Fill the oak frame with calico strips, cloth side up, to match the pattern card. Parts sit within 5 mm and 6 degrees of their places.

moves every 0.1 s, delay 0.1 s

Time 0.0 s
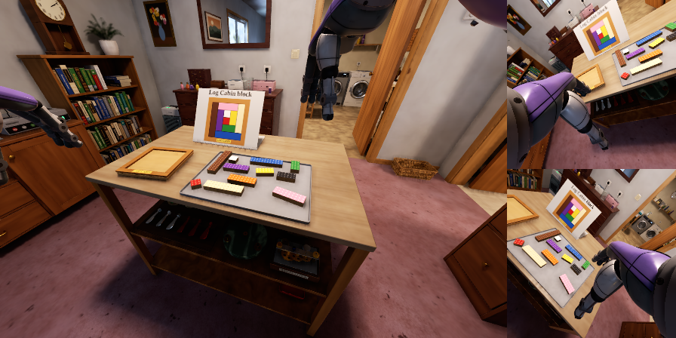C534 R527519332500600500500500600096t515488623i521606624m504606625r487607622e590505282 L412536316500600500500500400096t515512623i521394624m504394625r488393622e376534244 E500533

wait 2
R498501499499499502500
R496503497498498504500
R493505495497498507500e506501496
R490506492495497511500e508500494
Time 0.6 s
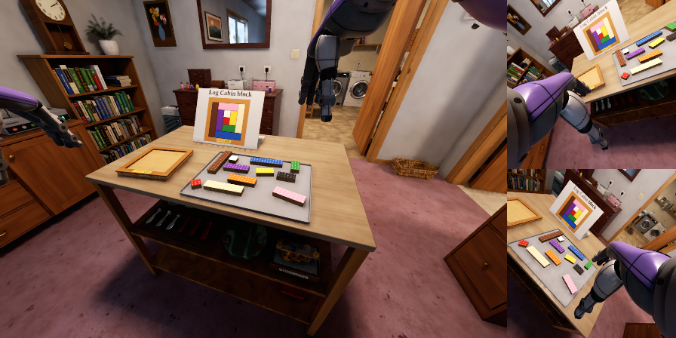C534 R526520331496600498499502600096t515488623i521606624m504606625r487607622e590505282 L412536316500600500500500400096t515512623i521394624m504394625r488393622e376534244 E500533

R487506490493497515500e510503494
R485505487491496518500e512507494
R482504483490496521500e513506492
R480500480488497525500e515507490
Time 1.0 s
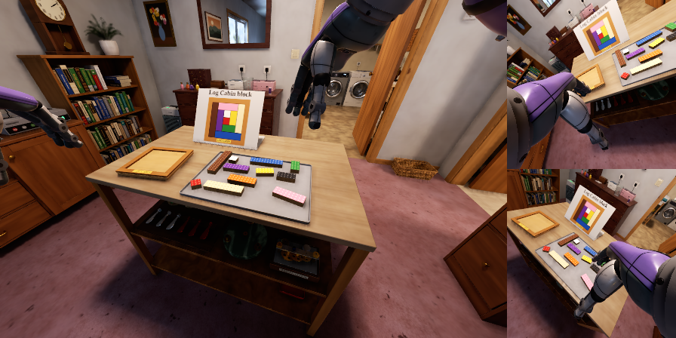C534 R519522326475596487492511599096t515488623i521606624m504606625r487607622e594506279 L412536316500600500500500400096t515512623i521394624m504394625r488393622e376534244 E500533

R479495477485498528500e518509488
R479489476482499531500e518509487
R481481476480501535500e519510485
R484472477477504538500e520511483
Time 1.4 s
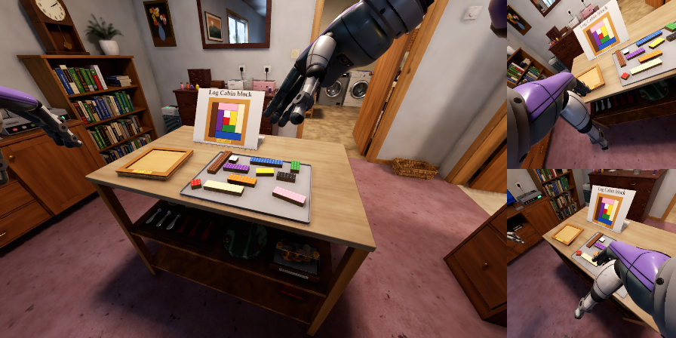C534 R509518316440573467482527594096t515488623i521606624m504606625r487607622e601509275 L412536316500600500500500400096t515512623i521394624m504394625r488393622e376534244 E500533

R489463481474506541500e520513482
R495455487471508543500e519514482
R503449495466511545500e519514480
R513445504461513546500e517513480
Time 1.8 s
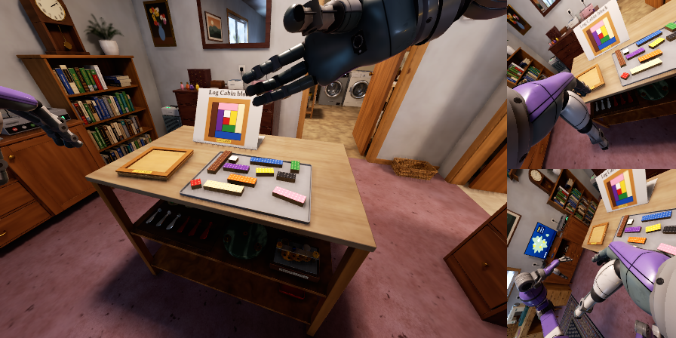C534 R504500308410512458468547582096t515488623i521606624m504606625r487607622e609515268 L412536316500600500500500400096t515512623i521394624m504394625r488393622e376534244 E500533

R523446514455513547500e515515482
R531452524449512548500e513515484
R537462533443510549500
R540477538438507548500
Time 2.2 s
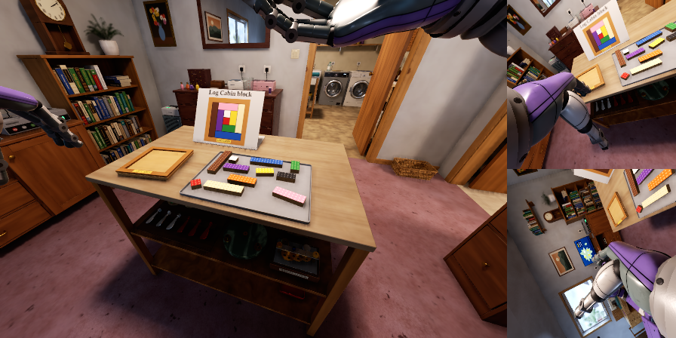C534 R514475317425434495442563551096t515488623i521606624m504606625r487607622e615520260 L412536316500600500500500400096t515512623i521394624m504394625r488393622e376534244 E500533

R539496540435504548500
R535514539433502549500
R531531536433500548500
R526544529436500546500
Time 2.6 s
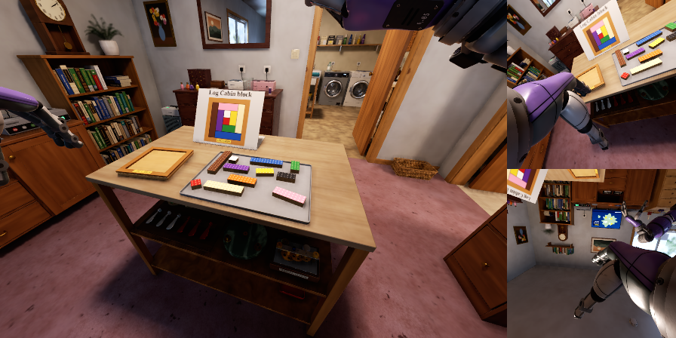C534 R532476336479431569406533504096t515488623i521606624m504606625r487607622e618525257 L412537316500600500500500400096t515512623i521394624m504394625r488393622e376534244 E500533

R523556522437502545500
R520564513440506542500
R521572504440510540500
R522572495444514535500e504510492
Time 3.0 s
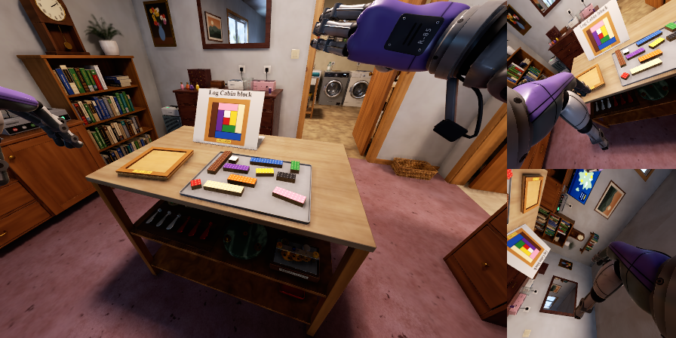C534 R542503345505509599405471508096t515488623i521606624m504606625r487607622e619529255 L412537316500600500500500400096t515512623i521394624m504394625r488393622e376534244 E500533

R523572486447517531500e505510490
R523568479452518526500e505509488
R524561474457519521500e505507486
R523552471461519516500e504505488
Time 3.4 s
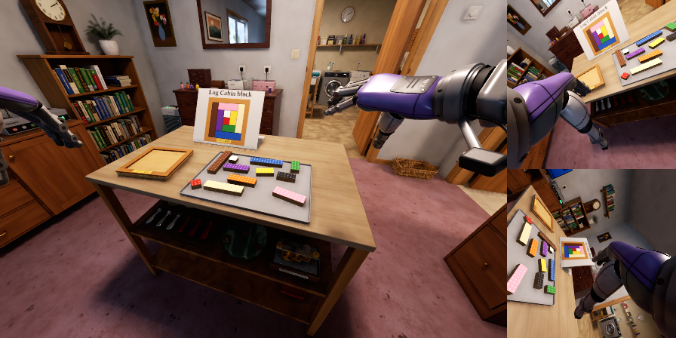C534 R552535337507576564430458558096t515488623i521606624m504606625r487607622e621533250 L412536316500600500500500400096t515512623i521394624m504394625r488393622e376534244 E500533

R521544470466518512500e502505491
R518537471470516508500
R515529473475513506500
R513521477481511504500
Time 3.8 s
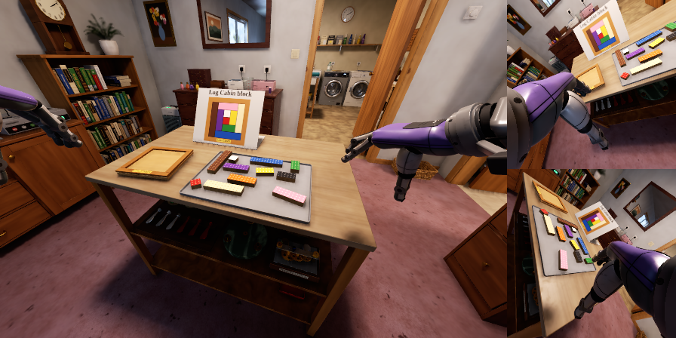C534 R561554321502599517456486589096t515488623i521606624m504606625r487607622e623535244 L412536316500600500500500400096t515512623i521394624m504394625r488393622e376534244 E500533

R510516481485509503500
R506510487489506502500
R503505493494503501500
R501502497497501500500
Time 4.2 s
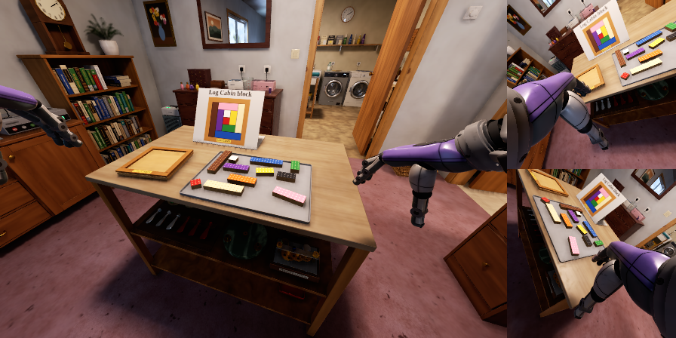C534 R564559315500600501465499594096t515488623i521606624m504606625r487607622e624535242 L412536316500600500500500400096t515512623i521394624m504394625r488393622e376534244 E500533

hold
hold
R500500501
hold
hold
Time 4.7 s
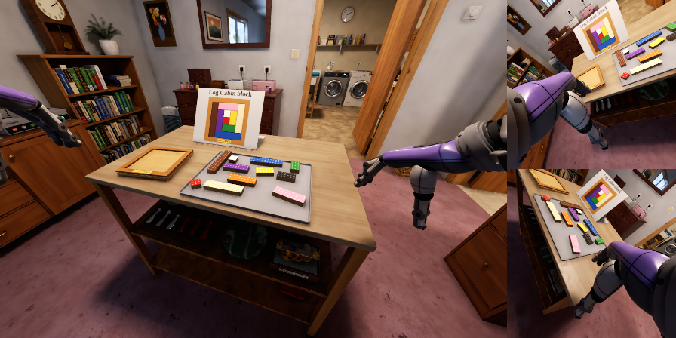C534 R564560315500600500465500594096t515488623i521606624m504606625r487607622e624535242 L412536316500600500500500400096t515512623i521394624m504394625r488393622e376534244 E500533

hold
Ri501500500r500492501
Ri502500500m501500500r500462496
Ri502500500m502500500r502438471
Rr502449450
Rr503476456
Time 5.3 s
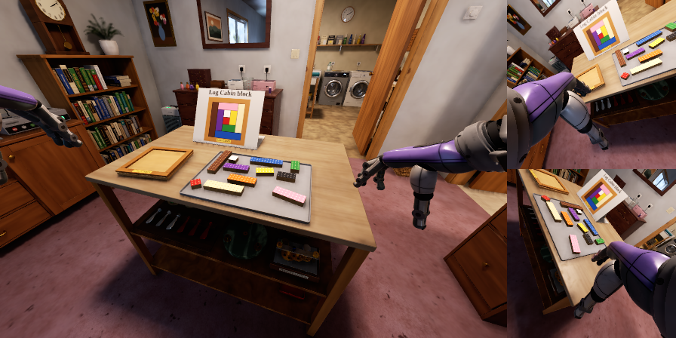C534 R564560315500600500465500594096t515488623i523606624m505606625r488551604e624535242 L412536316500600500500500400096t515512623i521394624m504394625r488393622e376534244 E500533

Rr501496475
Rr500500492
Rr500501496
E492501
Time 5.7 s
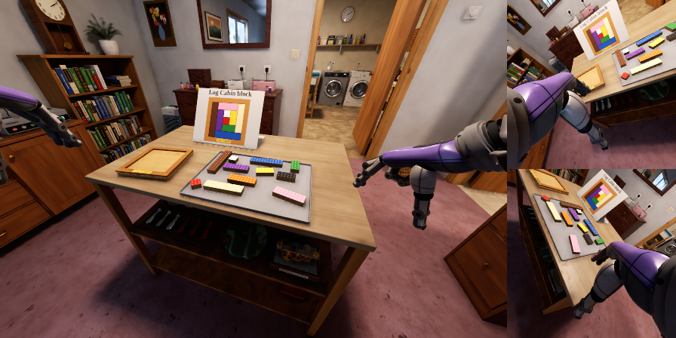C534 R564560315500600500465500594096t515488623i523606624m506606625r490540568e624535242 L412536316500600500500500400096t515512623i521394624m504394625r488393622e376534244 E500533

E468504
E435507
E405511
E389512
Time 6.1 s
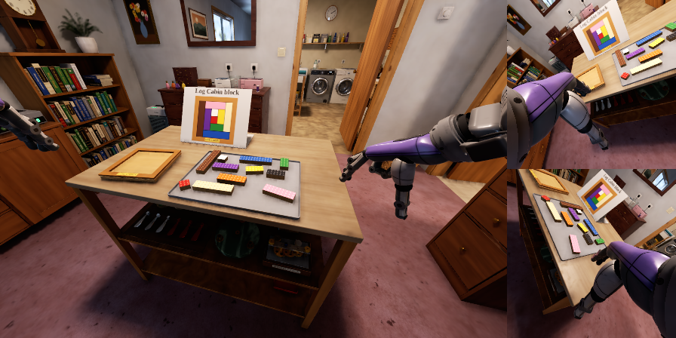C535 R555559321500600500455500589096t515488623i523606624m506606625r490541566e622535255 L403536306500600500510500401096t515512623i521394624m504394625r488393622e375534231 E494534

E392512
E416509
hold
hold
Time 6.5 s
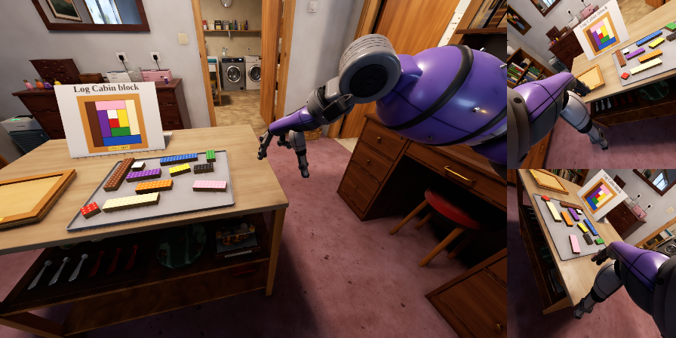C538 R509558337500600500420500559096t515488623i523606624m506606625r490541566e598534308 L380535255500600500554500416096t515512623i521394624m504394625r488393622e389533175 E467537

hold
hold
hold
hold
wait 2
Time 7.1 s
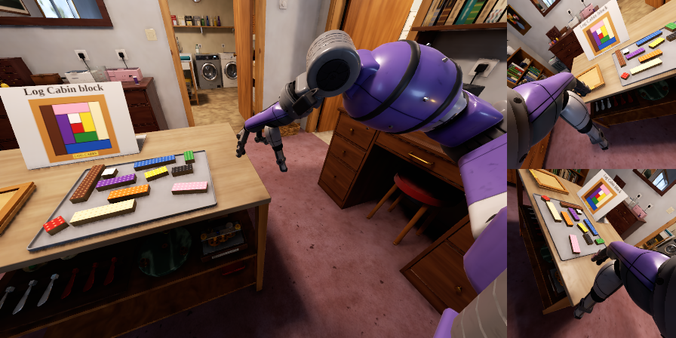C538 R504558337500600500417500556096t515488623i523606624m506606625r490541566e595534313 L379535249500600500558500419096t515512623i521394624m504394625r488393622e392533170 E465537

B501502500
B502505500
B504508500
B506511500
B507514500
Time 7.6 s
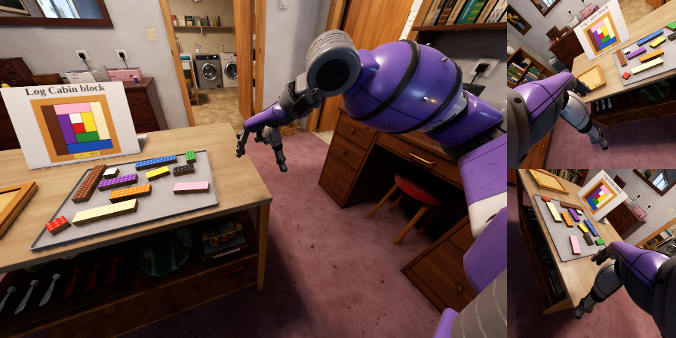C538 R504558337500600500417500556096t515488623i523606624m506606625r490541566e594534313 L379535249500600500558500419096t515512623i521394624m504394625r488393622e392533170 E465537

B508517500
B510520500
B511523500
B512525500
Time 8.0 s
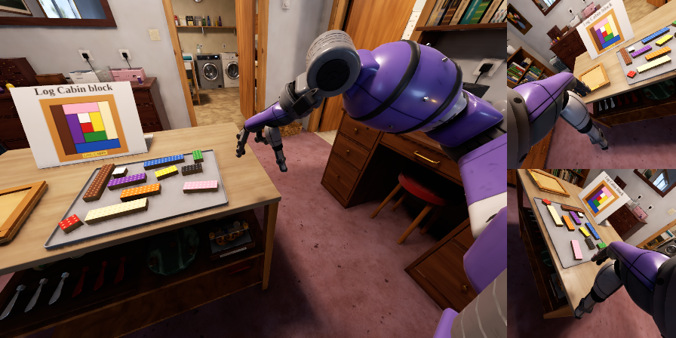C538 R504558337500600500417500556096t515488623i523606624m506606625r490541566e594534313 L379535249500600500558500419096t515512623i521394624m504394625r488393622e392533170 E465537

B513527500
B514530500
B515532500
B516533499
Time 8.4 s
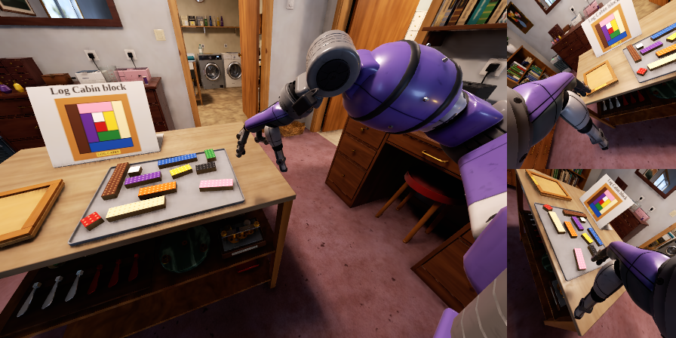C538 R504558337500600500417500556096t515488623i523606624m506606625r490541566e594534313 L379535249500600500558500419096t515512623i521394624m504394625r488393622e392533170 E465537

B517534499
B518536500
B519538500
B519539500
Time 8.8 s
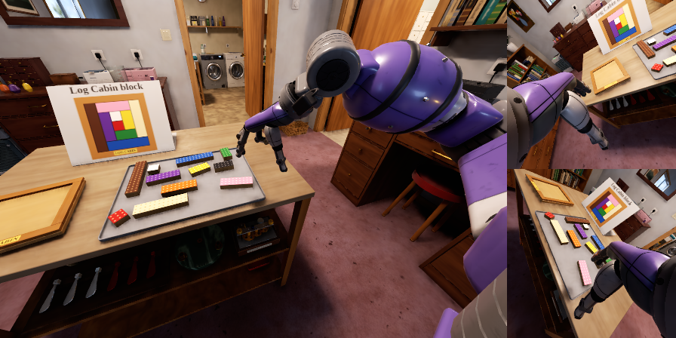C538 R504558337500600500417500556096t515488623i523606624m506606625r490541566e594534313 L379535249500600500558500419096t515512623i521394624m504394625r488393622e392533170 E465537

B519540500
B520541500
B520542500
B520542500
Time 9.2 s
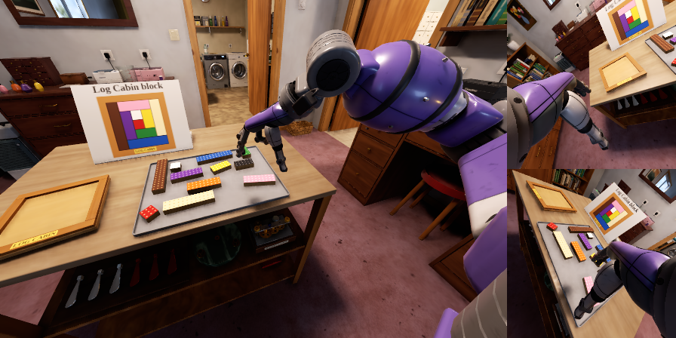C538 R504558337500600500417500556096t515488623i523606624m506606625r490541566e594534313 L379535249500600500558500419096t515512623i521394624m504394625r488393622e392533170 E465537

B520541500
B520541499
B520541499
B520540500
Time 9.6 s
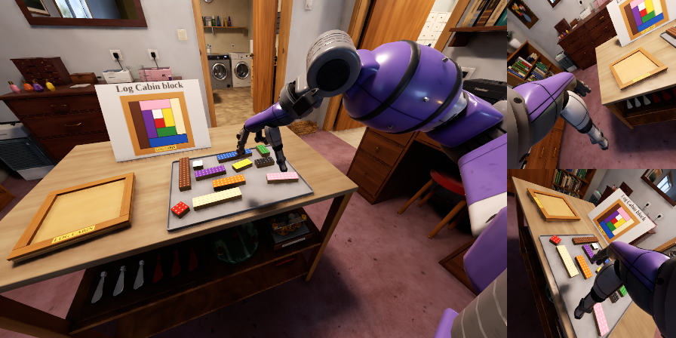C538 R504558337500600500417500556096t515488623i523606624m506606625r490541566e594534313 L379535249500600500558500419096t515512623i521394624m504394625r488393622e392533170 E465537

B519539500
B518538500
B518537500
B517535500
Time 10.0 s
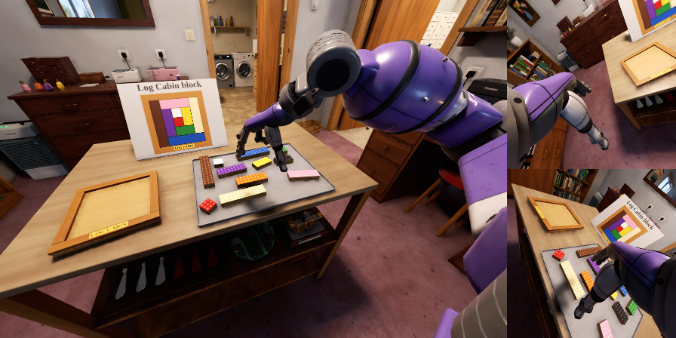C538 R504558337500600500417500556096t515488623i523606624m506606625r490541566e595534313 L379535249500600500558500419096t515512623i521394624m504394625r488393622e392533170 E465537

B516533500
B515531500
B514529500
B514528500
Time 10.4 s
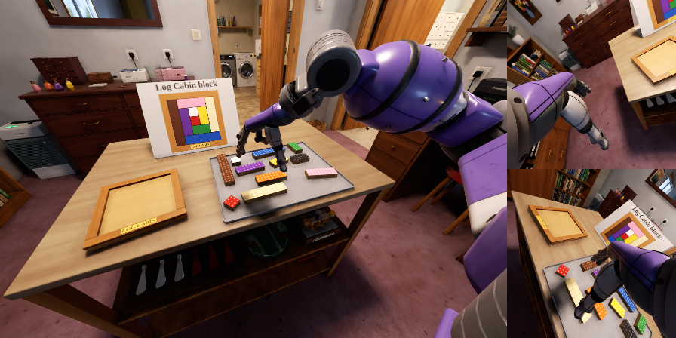C538 R504558337500600500417500556096t515488623i523606624m506606625r490541566e595534313 L379535249500600500558500419096t515512623i521394624m504394625r488393622e392533170 E465537

B512525500
B511522500
B509519499
B508516500
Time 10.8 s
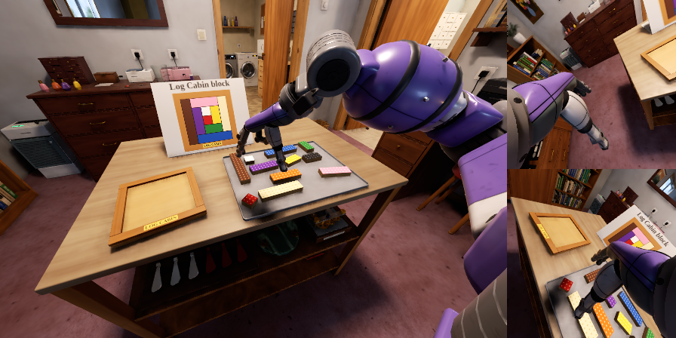C538 R504558337500600500417500556096t515488623i523606624m506606625r490541566e595534313 L379535249500600500558500419096t515512623i521394624m504394625r488393622e392533170 E465537

B507513500
B505511500
B504508500
B502505500
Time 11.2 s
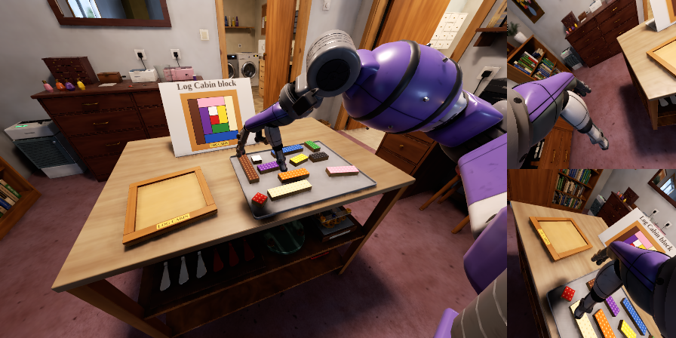C538 R504558337500600500417500556096t515488623i523606624m506606625r490541566e595534313 L379535249500600500558500419096t515512623i521394624m504394625r488393622e392533170 E465537

hold
hold
hold
hold
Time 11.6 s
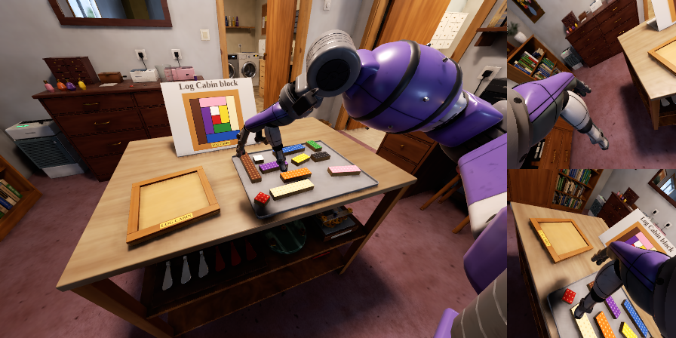C538 R504558337500600500417500556096t515488623i523606624m506606625r490541566e594534313 L379535249500600500558500419096t515512623i521394624m504394625r488393622e392533170 E465537

R500502500i500498501m500499500
R502512499t500506501i500491501m500494500
R503525499t500511501i500486501m500488500
R504537499t500511501i501488500m500488500
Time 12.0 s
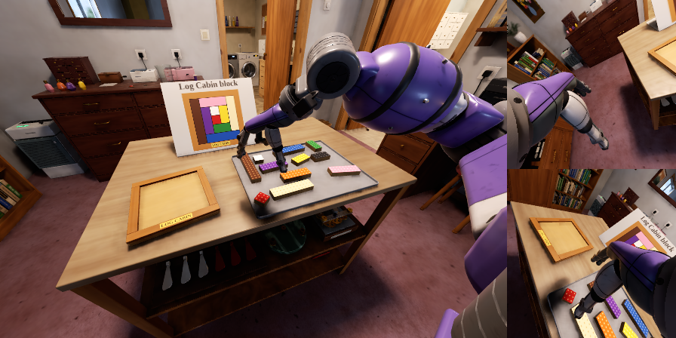C538 R504562337500600500417500556093t515492624i523598626m506602625r490541566e596534312 L379535249500600500558500419096t515512623i521394624m504394625r488393622e392533170 E465537

R505543499t500512500i501490500m500488500
R504536499t500512500i500489500m500488500
R502523499t500511500i500496500m500489500
R500512500t500505500i500496500m500495500
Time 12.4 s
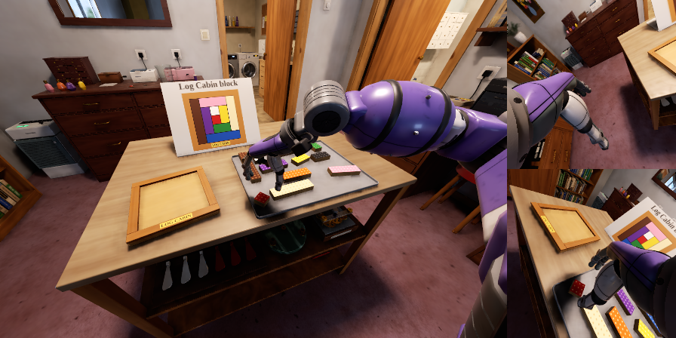C538 R506575337500600500417500556066t515505624i524585626m506588625r490541566e599535309 L379535249500600500558500419096t515512623i521394624m504394625r488393622e392533170 E465537

R500505500t499500500i500499500m501500500
Rt500505500i500495500m500498500r500500499
Rt500501500i500499500m500498500
R500500500t501504500i500498500m500497500
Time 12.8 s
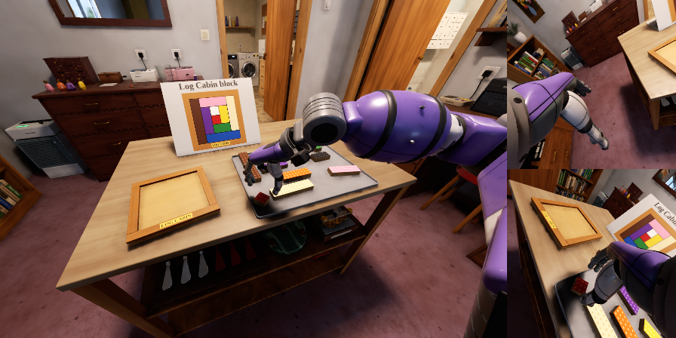C538 R506579337500600500417500556056t515511624i524581626m506583625r490541566e600536308 L379535249500600500558500419096t515512623i521394624m504394625r488393622e392533170 E465537

Rt500499500i500501500m501500500
R500502500t500502500i500497500m500497500r500500501
R500509500501501500500t500502500i500498500m500498500
R500517500t500510499i500495499m500495499r500500499
R500519500500501500500t500501500i500499500m500499500r500499500
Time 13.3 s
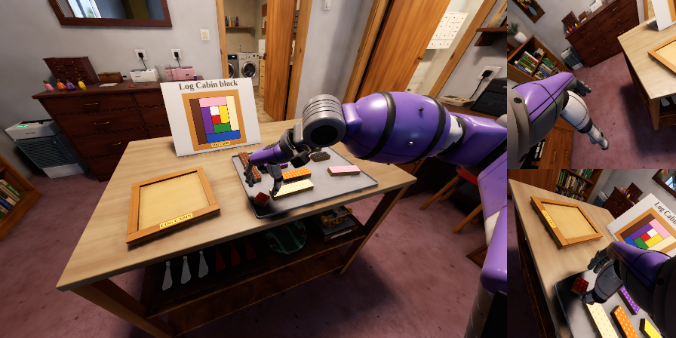C538 R506581337500600500417500556048t515515624i524578626m506578625r490541566e600536308 L379535249500600500558500419096t515512623i521394624m504394625r488393622e392533170 E465537

R500518500t500507499i500496499m500495499r500500499
R500516500t500498500i500501500m500501500r500500501
R500513500t500498500
R500507500
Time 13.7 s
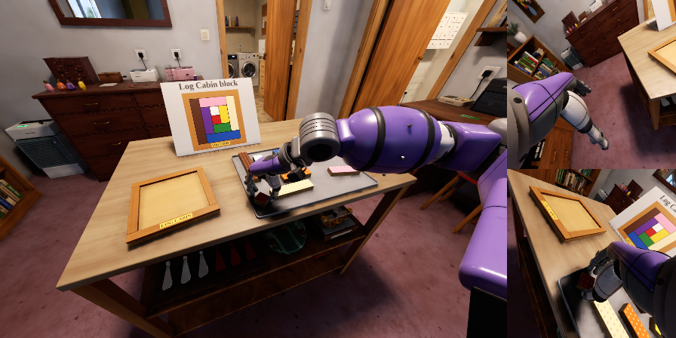C538 R506588337500600500418500557040t515520624i524575625m506575625r490540566e600537308 L379535249500600500558500419096t515512623i521394624m504394625r488393622e392533170 E465537

hold
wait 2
R500500500t500505500i500495500m500496500
R500501500
Ri500496500m500496500
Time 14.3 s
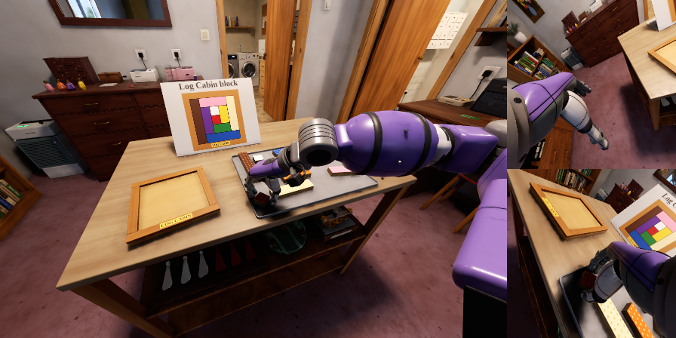C538 R506590337500600500418500557043t515518624i524576625m506576625r490540566e600538308 L379535249500600500558500419096t515512623i521394624m504394625r488393622e392533170 E465537

Rt500503500i500496500m500496500
Rt500503500i500496500m500496500
Rt500503500i500496500m500496500
Rt500499500i500496500m500496500
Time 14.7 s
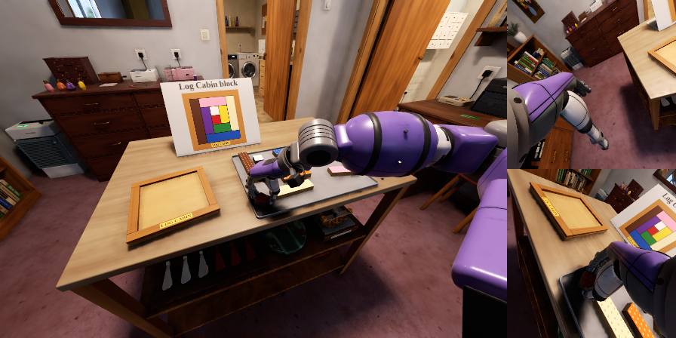C538 R506590337500600500418500557032t515523624i524569625m506570625r490540566e600538308 L379535249500600500558500419096t515512623i521394624m504394625r488393622e392533170 E465537

Rt500503500i500498500m500499500
Rt501515496i499494498m500495498r500500497
Rt502526492i498490497m499491496
Rt503528491i498488496m499488495r500500497
Ri498486496m499487495r500500497
